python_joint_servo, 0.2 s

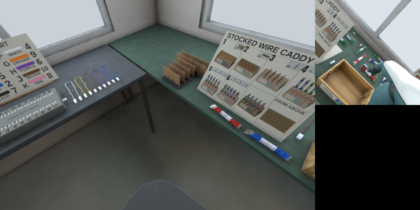R joints 52 54 126 64 -116 32, 457 -373 1066, 0 1 -100, 100 0 0, 96, tips 15 -12 123, 23 106 124, 6 106 125, -10 40 66, -21 39 60. Torso joints 231. Base. Head 37 44. Camera 119 36 1322, 48 44 -76, 59 -80 -9
arm.servo_j([0.906, 0.948, 2.202, 1.112, -2.024, 0.563])
arm.gripper.move(0.096)
arm.move_thumb(0.015, -0.012, 0.123)
arm.move_index(0.023, 0.106, 0.124)
arm.move_middle(0.006, 0.106, 0.125)
arm.move_ring(-0.010, 0.040, 0.066)
arm.move_little(-0.021, 0.039, 0.060)
torso.move(0.231)
base.move(0.000, 0.000, 0.000)
head.move(0.640, 0.764)

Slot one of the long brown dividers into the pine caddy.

arm.servo_j([0.917, 0.927, 2.211, 1.101, -2.045, 0.565])
base.move(0.019, 0.027, 0.071)
